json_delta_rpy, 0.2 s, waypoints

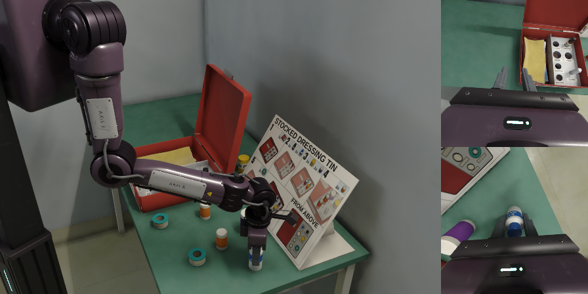R 303 -479 45, -1 0 -100, -83 -56 1, 35. L 392 258 237, 64 -31 -71, -44 -90 0, 30. Base. Camera -375 -935 868, 65 56 -51, 65 -76 0

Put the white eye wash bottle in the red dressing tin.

{"right": {"position": {"x": -0.1, "y": -0.6, "z": 20.9}, "rotation": {"roll": 0.0, "pitch": -0.2, "yaw": 0.0}, "grip": 0.00}, "left": {"position": {"x": 0.1, "y": -0.1, "z": 0.1}}}
